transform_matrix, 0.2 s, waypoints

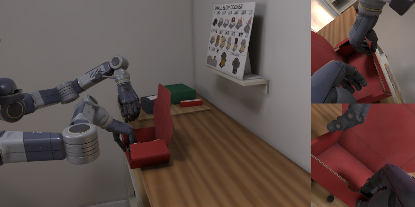R 521 77 911, 9 3 -100, 99 11 9, 0, tips 15 40 124, 20 52 126, 4 52 124, -12 50 121, -28 50 109. L 541 228 991, -4 13 -99, -21 97 14, 41, tips 15 -19 125, 21 -75 126, 4 -75 126, -12 -76 122, -28 -78 109. Base. Camera 445 -1094 1421, 17 95 -28, 98 -19 -6
right matrix: -0.111 0.990 0.086 0.521 0.994 0.110 0.026 0.077 0.016 0.088 -0.996 0.911; gripper: 0.000; thumb: 0.015 0.040 0.124; index: 0.020 0.052 0.126; middle: 0.004 0.052 0.124; ring: -0.012 0.050 0.121; little: -0.028 0.050 0.109
left matrix: -0.977 -0.208 -0.045 0.541 -0.212 0.968 0.133 0.228 0.016 0.140 -0.990 0.991; gripper: 0.041; thumb: 0.015 -0.019 0.125; index: 0.021 -0.075 0.126; middle: 0.004 -0.075 0.126; ring: -0.012 -0.076 0.122; little: -0.028 -0.078 0.109
base: 0.000 0.000 0.000

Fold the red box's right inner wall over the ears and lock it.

right matrix: -0.098 0.992 0.085 0.524 0.995 0.096 0.024 0.042 0.015 0.087 -0.996 0.911; thumb: 0.015 0.068 0.110; index: 0.019 0.032 0.116; middle: 0.005 0.047 0.122; ring: -0.011 0.045 0.119; little: -0.027 0.050 0.109
left matrix: -0.989 -0.146 -0.020 0.559 -0.148 0.984 0.098 0.189 0.006 0.100 -0.995 0.990; gripper: 0.042; thumb: 0.015 -0.018 0.125
